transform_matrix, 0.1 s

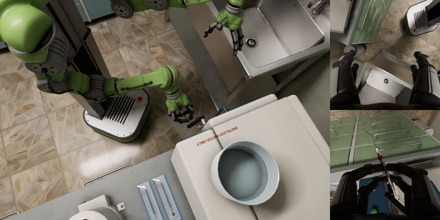R 542 -111 90, 49 -26 -83, 70 68 20, 2, tips 18 -9 128, 18 9 129, -18 12 144, -18 1 137. L 573 203 286, 6 -19 -98, -94 32 -12, 126, tips 18 74 147, 18 -74 147, -18 -74 147, -18 74 147. Camera 553 -422 1093, -10 30 -95, 93 38 2
right matrix: -0.515 0.701 0.493 0.542 0.681 0.684 -0.262 -0.111 -0.521 0.200 -0.830 0.090; gripper: 0.002; thumb: 0.018 -0.009 0.128; index: 0.018 0.009 0.129; middle: -0.018 0.012 0.144; ring: -0.018 0.001 0.137
left matrix: -0.338 -0.939 0.057 0.573 -0.927 0.323 -0.189 0.203 0.159 -0.117 -0.980 0.286; gripper: 0.126; thumb: 0.018 0.074 0.147; index: 0.018 -0.074 0.147; middle: -0.018 -0.074 0.147; ring: -0.018 0.074 0.147

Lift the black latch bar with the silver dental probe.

right matrix: -0.496 0.739 0.456 0.533 0.685 0.656 -0.318 -0.120 -0.534 0.154 -0.831 0.101; gripper: 0.000; thumb: 0.018 0.007 0.117; index: 0.018 -0.016 0.109; middle: -0.018 -0.008 0.133; ring: -0.018 0.011 0.130
left matrix: -0.338 -0.939 0.058 0.573 -0.928 0.323 -0.188 0.202 0.158 -0.117 -0.980 0.286
